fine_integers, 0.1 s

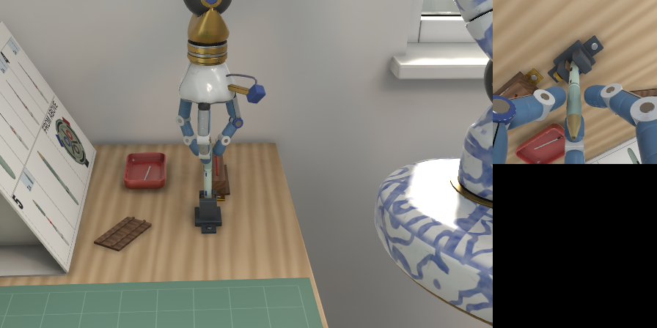R 474 191 127, 0 0 -100, 45 89 0, 20, tips 0 -18 146, 16 9 147, -16 9 147. Camera -218 1006 616, 54 -72 -43, -79 -61 2
47381,19129,12722,7202,30527,2,1955,0,-1751,14627,1569,899,14695,-1556,850,14654

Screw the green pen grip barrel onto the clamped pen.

47388,19091,12686,-267,31371,22,1913,0,-1695,14627,1510,833,14693,-1599,913,14656
